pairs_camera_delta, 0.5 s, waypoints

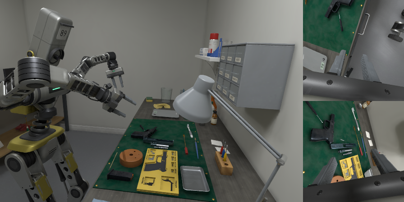R -118 41 947, 75 46 47, 63 -71 -31, 80. L -223 -100 1261, 26 96 9, -96 25 10, 36. Base. Camera 1401, 4 -96 -27

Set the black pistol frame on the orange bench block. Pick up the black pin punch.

R: position x=+8 y=+45 z=+64 rotation rx=+23.0 ry=+27.3 rz=+14.5 | L: position x=+48 y=+53 z=+4 rotation rx=-26.0 ry=-16.7 rz=-13.8 | base forward=+0 left=+0 turn_left=+0.0
